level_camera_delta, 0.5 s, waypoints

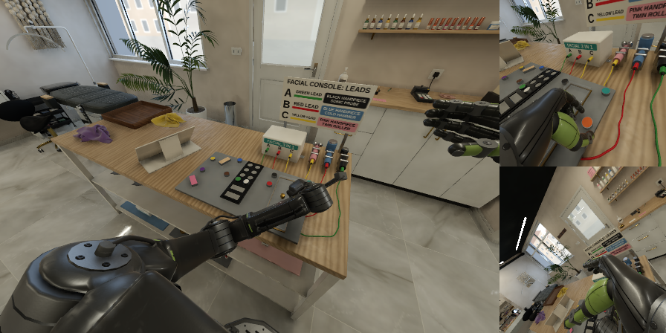R 286 110 219, -87 10 48, 47 -10 88, 96, tips 15 -12 123, 21 106 124, 4 106 125, -13 107 122, -28 104 102. L 220 519 424, 39 90 20, 44 1 -90, 25, tips 15 -19 124, 15 -75 125, 7 -43 74, -10 -40 66, -22 -39 59. Base. Camera 571, 0 65 76, 100 0 0

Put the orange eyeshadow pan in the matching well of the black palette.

R500500500500500500500 L498510507500500500501t500500500i500501500m500500500r500500499l500500500 B500500500
